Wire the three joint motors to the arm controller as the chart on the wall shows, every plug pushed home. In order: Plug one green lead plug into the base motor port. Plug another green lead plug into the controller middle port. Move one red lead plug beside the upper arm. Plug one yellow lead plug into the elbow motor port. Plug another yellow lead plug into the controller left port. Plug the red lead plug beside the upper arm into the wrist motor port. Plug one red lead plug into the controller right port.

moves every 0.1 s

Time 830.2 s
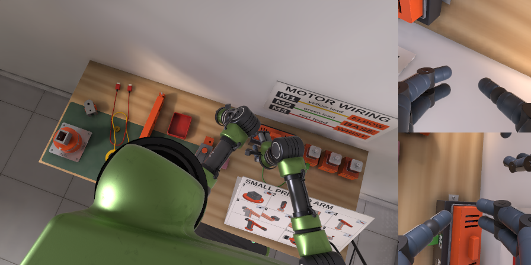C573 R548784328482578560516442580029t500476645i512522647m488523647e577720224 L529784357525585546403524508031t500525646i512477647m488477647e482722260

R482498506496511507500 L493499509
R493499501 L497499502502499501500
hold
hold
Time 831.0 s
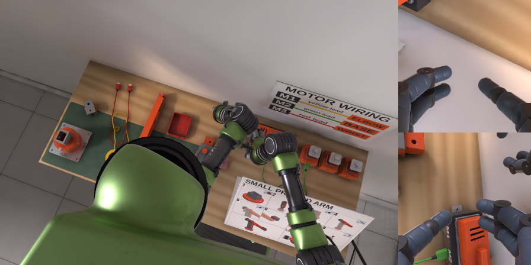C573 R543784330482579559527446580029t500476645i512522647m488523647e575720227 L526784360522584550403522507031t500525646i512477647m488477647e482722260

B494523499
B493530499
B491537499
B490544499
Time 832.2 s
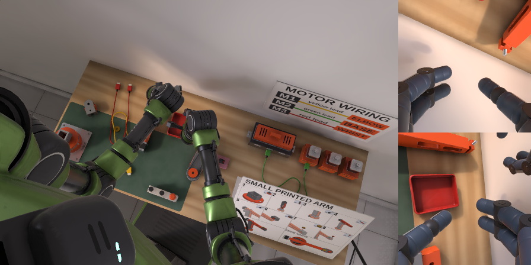C573 R482784347483579559528446580029t500476645i512522647m488523647e513720244 L466784378523584549403522508031t500525646i512477647m488477647e420722279

B485563499
B486560499
B487556498
B488552498
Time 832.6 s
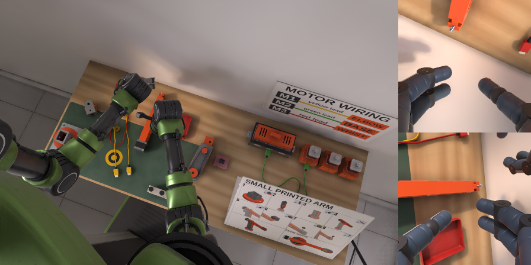C573 R457784355484579559529446579029t500476645i512522647m488523647e488719252 L441784386524584549403523509031t500525646i512477647m488477647e395722287

B488547499
B490541499
B492534499
B494527499
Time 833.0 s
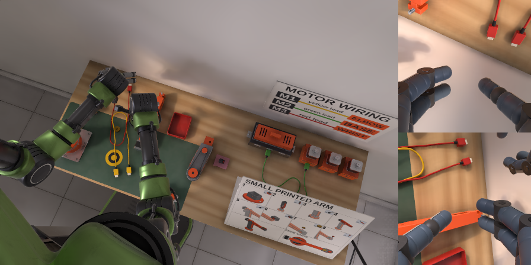C573 R439784361484579559529446579029t500476645i512522647m488523647e470720257 L424784391524584549403523509031t500525646i512477647m488477647e378722293

B495519499
B497511499
hold
hold
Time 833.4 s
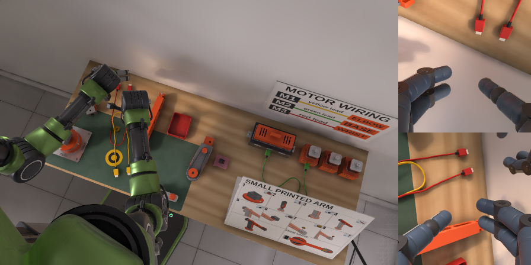C573 R434784362484579559529446579029t500476645i512522647m488523647e465720259 L419784393524584549403523509031t500525646i512477647m488477647e372722294

hold
hold
hold
R496500488497507502500t500499500i500502500m500501499 L499502499497500502500
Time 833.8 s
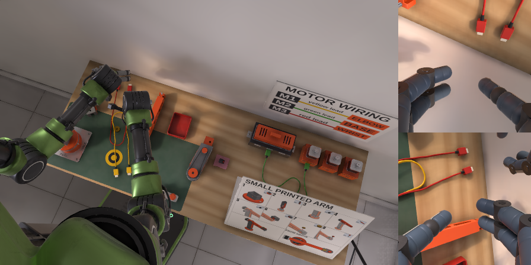C573 R435784362484579559529446579029t500476645i512522647m488523647e465720259 L419784392524584549403522509031t500525646i512477647m488477647e372722294

R494501475494515504500 L500505498493500504500
R492502460490524506500m500501500 L502509497489500507500
R491502451488530507500 L503511497486500509500
R490502446485533508500 L502513498484500510500
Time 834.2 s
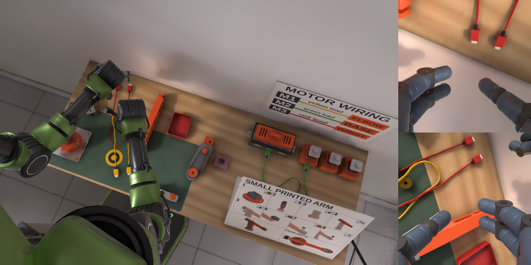C573 R433785351493584554551457574031t500476645i512524647m488524647e466721250 L419787392518590539402517507031t500525646i512477647m488477647e376721300

R490503445484534509500 L502514499483499510500
R490504446482533509500 L501514500483499510500
R490506447481532508500 L501514501483499509500
R490510449479532508500 L501514501483500508500
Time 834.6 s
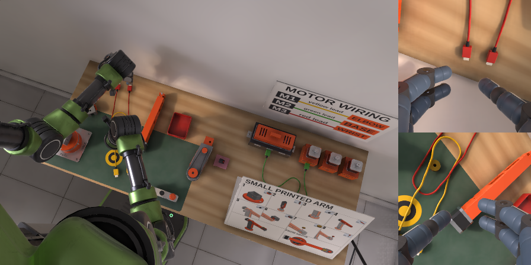C573 R430786331503593535581477554031t500475645i512524647m488524647e468722239 L420793391507598520400506504031t500525646i512477647m488477647e384720311

R490515450478531508500 L501515500484500507500
R491520453477531508500 L500518499488500505500
R492525456478529507500 L499521499
R494532466482522505500 L499523499
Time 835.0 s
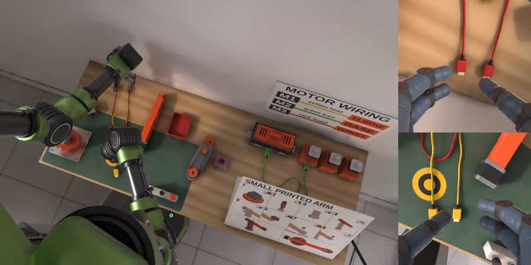C573 R427792316504599511596493528031t500475645i512524647m488524647e470721234 L420798391501600505400501503031t500525646i512477647m488477647e390717321

R496538476488515503500 L500523499
R498538487493508502500 L500521499
R499533495 L500517499
R500521498 L500511499
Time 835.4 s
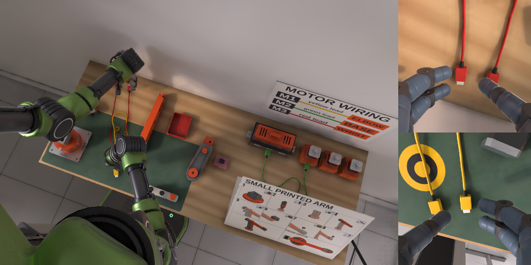C573 R426806308501600495599500510031t500475645i512524647m488524647e470722235 L420807391500600504400500503031t500525646i512477647m488477647e393715324

R500510500
L500500499
hold
hold
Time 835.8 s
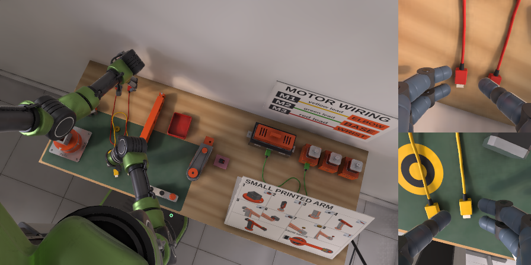C573 R426808308501600495599500510031t500475645i512524647m488524647e469722236 L420808391501600504400501503031t500525646i512477647m488477647e393715324

R500506498501500500500t500501500i500499500m500498500 L501505501t500498499i500502499m500502499
R501513498t500505499i500496499m500495499 L502512502500500501500t500494499i500505499m500505499
R501519498t500501500i500499500m500499500 L504518503501500501500t500498500i500501500m500502500
R501520498501501500500t500505499i500495499m500496499 L504520503t500495499i500504499m500504499
